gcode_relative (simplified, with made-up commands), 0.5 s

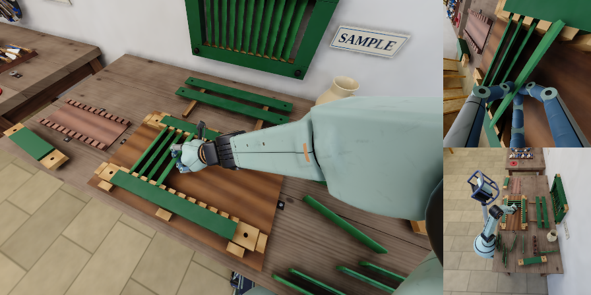R 242 479 40, 0 75 -66, -2 -66 -75, 4, tips 0 -13 146, 7 6 144, -6 6 145. Base. Head 23 56. Camera 42 237 517, 51 22 -83, 39 -92 0

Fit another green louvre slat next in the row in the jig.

G91 G1 X0.1 Y13.9 Z-14.2 A0.0 B0.0 C0.0 S0.0
